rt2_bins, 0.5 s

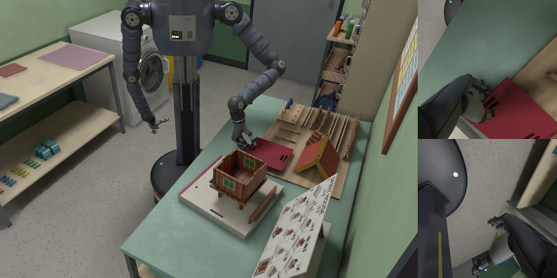R -157 -172 558, -63 68 -39, -27 -65 -71, 96, tips 15 -12 123, 21 106 124, 4 106 125, -13 107 122, -28 104 102. L 450 317 858, 53 61 -59, 38 44 81, 29, tips 15 -24 125, 24 -69 126, 6 -69 125, -10 -41 66, -22 -39 60. Base. Camera 1608 60 1821, -78 4 -62, 4 100 1

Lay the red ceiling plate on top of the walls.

0 128 128 128 128 128 128 0 128 128 128 128 128 128 128 128 128 128 128 128 128 128 128 131 132 131 140 118 128 176 128 128 128 128 128 128 128 128 128 128 128 128 128 128 128 128 128 128
